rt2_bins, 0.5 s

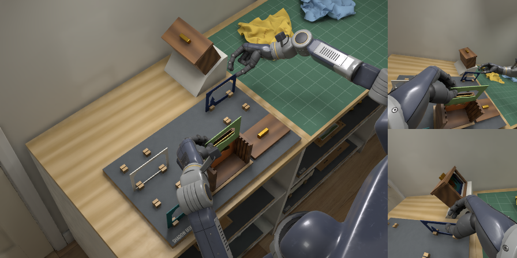R 677 -251 938, 9 79 -60, 100 -9 3, 20, tips 15 29 124, 23 65 126, 6 64 126, -10 40 66, -22 39 59. L 485 60 1011, 8 -82 -57, -100 -6 -7, 0, tips 15 -43 124, 23 -54 125, 7 -54 125, -10 -38 58, -22 -42 51. Base. Camera 2 566 2047, 43 -40 -81, -68 -74 1

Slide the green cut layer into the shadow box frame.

0 128 128 128 128 128 128 202 128 128 128 128 128 128 128 128 128 128 128 128 128 128 128 128 127 124 131 128 128 255 128 128 128 128 128 128 128 128 128 128 128 128 128 128 128 128 128 128
